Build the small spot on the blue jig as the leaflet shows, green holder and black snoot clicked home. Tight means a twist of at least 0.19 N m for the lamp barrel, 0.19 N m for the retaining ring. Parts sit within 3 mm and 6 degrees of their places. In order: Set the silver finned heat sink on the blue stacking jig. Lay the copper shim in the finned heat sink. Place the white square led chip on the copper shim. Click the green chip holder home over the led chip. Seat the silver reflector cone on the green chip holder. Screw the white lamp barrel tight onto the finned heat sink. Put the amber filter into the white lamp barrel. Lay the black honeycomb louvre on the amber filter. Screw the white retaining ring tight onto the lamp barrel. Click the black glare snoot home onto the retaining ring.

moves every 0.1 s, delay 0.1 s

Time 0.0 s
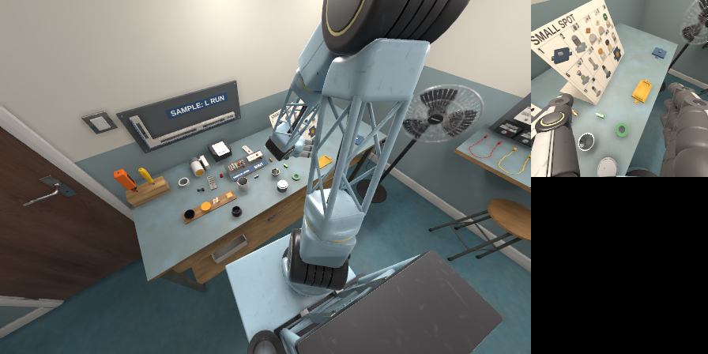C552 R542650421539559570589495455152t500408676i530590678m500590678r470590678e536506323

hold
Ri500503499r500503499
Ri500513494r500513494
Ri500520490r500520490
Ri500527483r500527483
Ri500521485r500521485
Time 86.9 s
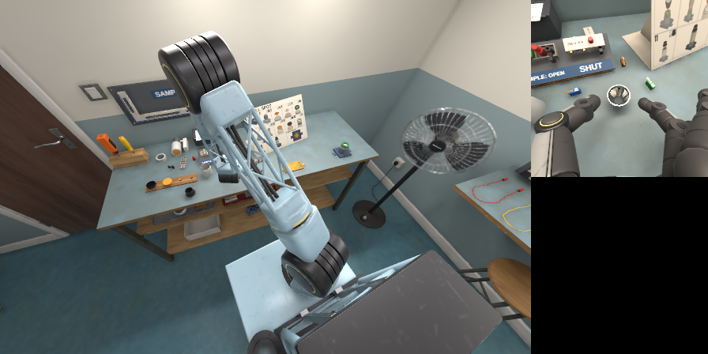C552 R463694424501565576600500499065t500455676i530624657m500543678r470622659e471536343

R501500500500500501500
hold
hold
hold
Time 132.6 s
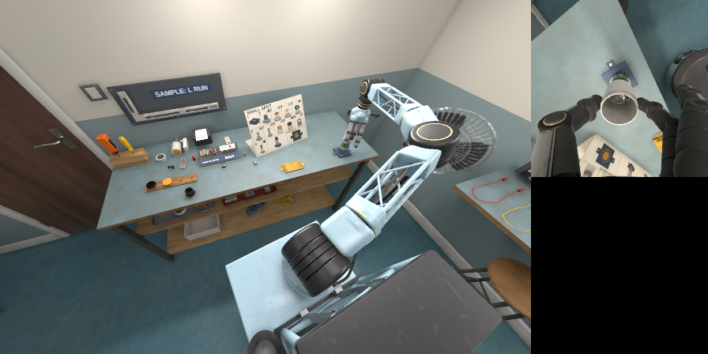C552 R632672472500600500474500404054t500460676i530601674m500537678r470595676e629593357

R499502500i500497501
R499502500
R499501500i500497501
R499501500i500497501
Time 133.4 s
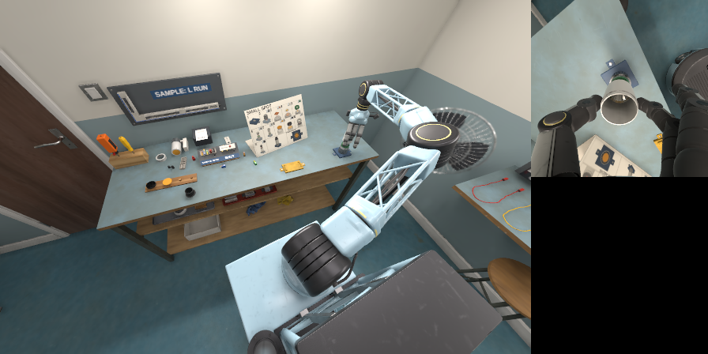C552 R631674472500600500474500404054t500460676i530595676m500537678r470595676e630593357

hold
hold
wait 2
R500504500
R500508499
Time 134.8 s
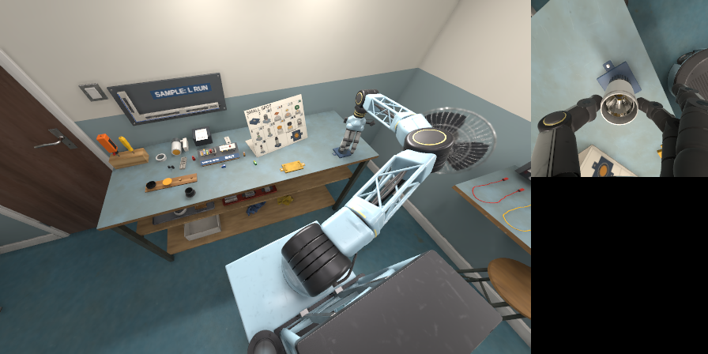C552 R631686472500600500474500404054t500460676i530595676m500537678r470595676e631599357

R500501500
hold
R500501500500503500500t500508499m500488498r500501499
R499501500500520500500t500512498i500501500m500482496e491480504
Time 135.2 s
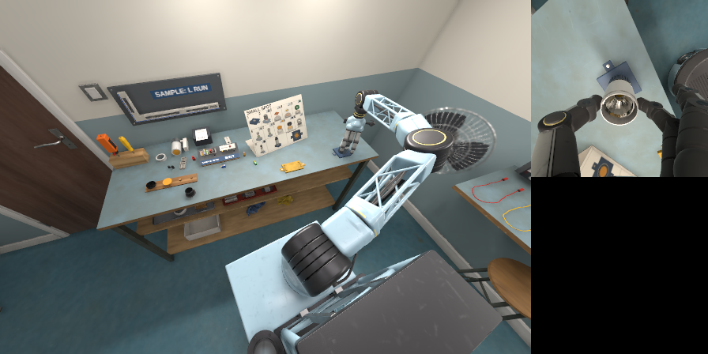C552 R631686472500600500473500404053t500460676i530595676m500537678r470595676e631599358

R499501500500537500500m500481495e480461509
R499500500500545500500t500513497i500499500e472453513
R500500500501546500500r500499501e472460513
R500499500501545500500
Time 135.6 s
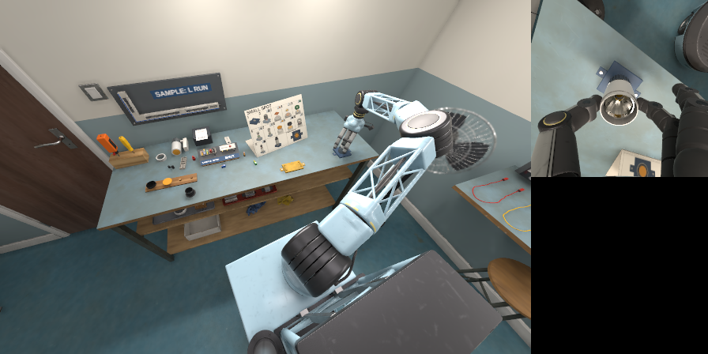C552 R631686472500600500429500430052t500460676i530595676m500536678r470596676e624586361

R500499500500544500500
R500500500500544500500
R499499500500544500500
R499499500500544500500
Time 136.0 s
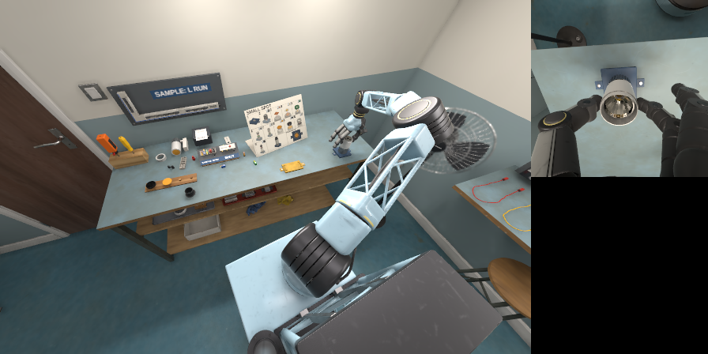C552 R631686472501600500401501488052t500460676i530594676m500536678r470595676e617578364

R500500500500544500500
R499500500501545500500e492493504
R499499500501546500500
R499499500500546501500
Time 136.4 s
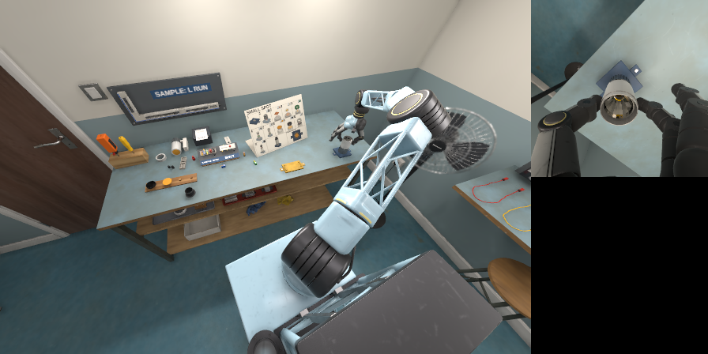C552 R631686472501600500414501552052t500460676i530594676m500536678r470595677e612574366

R499500500500546501500
R499500500501546500500
R499499500501546500500
R498499500500546500500e490494505
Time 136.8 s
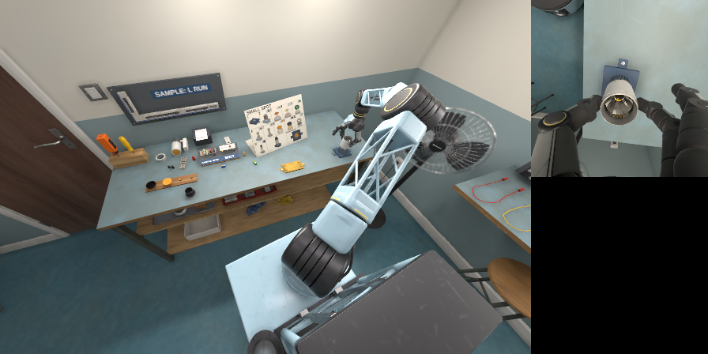C552 R631686472500600500466500594052t500461676i530594676m500536678r470595677e607571369

R499500500500546500500
R500500500501546500500
R499500500501546500500
R499499500501546500500
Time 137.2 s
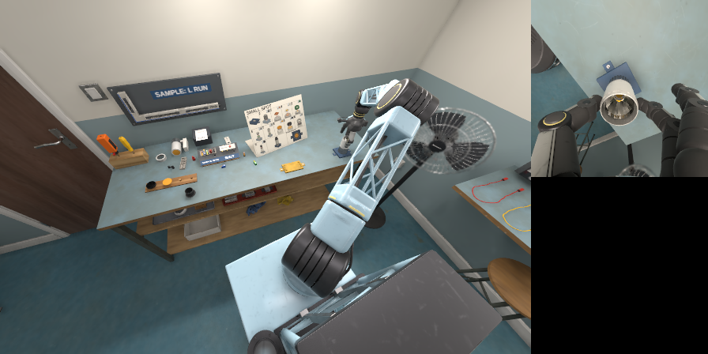C552 R631687472500600500533500594052t500461676i530594676m500536678r470595677e602569371

R499500501500545500500
R499500500500545500500e489497506
R499500500501546500500
R499500500501546500500
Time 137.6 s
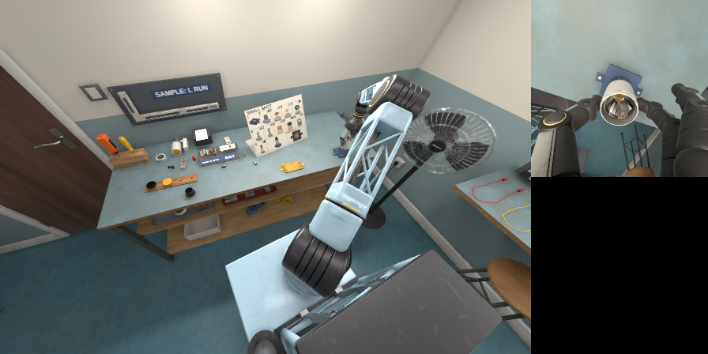C552 R631687472500600499585500553052t500461676i530594676m500536678r470595677e596567374

R499499500500546500500
R499499500500547500500
R499500500501548501500
R499500500501548501500e488499506
